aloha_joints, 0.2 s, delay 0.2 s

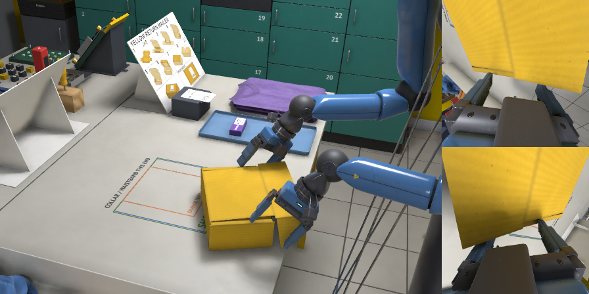R joints -13 -18 109 1 -56 -109, 437 -133 71, 55 14 -82, 69 47 55, 94. L joints -22 -26 116 -19 -61 -72, 384 158 79, 56 7 -83, -82 18 -54, 94. Torso joints 817. Base. Camera 437 1120 877, 7 -86 -51, -100 -9 2
[-0.388, -0.447, 2.027, -0.323, -1.069, -1.264, 1.00, -0.220, -0.320, 1.911, 0.015, -0.984, -1.896, 1.00, 0.817, 0.000, 0.000, 0.000]

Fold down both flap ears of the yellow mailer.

[-0.425, -0.458, 2.025, -0.365, -1.069, -1.185, 1.00, -0.220, -0.320, 1.910, 0.015, -0.984, -1.895, 1.00, 0.817, 0.000, 0.000, 0.000]
